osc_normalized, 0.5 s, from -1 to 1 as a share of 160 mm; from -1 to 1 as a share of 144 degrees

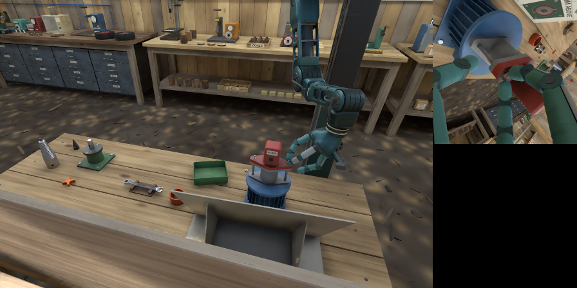R 14 417 205, 68 12 -72, 71 12 69, 33, tips 0 -46 152, 13 8 153, -12 7 152. Base. Camera 50 1076 692, 27 -78 -56, -95 -32 -1

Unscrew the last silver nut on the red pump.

[0.024, -0.033, 0.017, 0.004, 0.000, 0.254, 0.66, 0.000, 0.000, 0.000, -0.014, -0.007, -0.012, 0.000, 0.000, 0.000, 0.000, 0.000, 0.000]
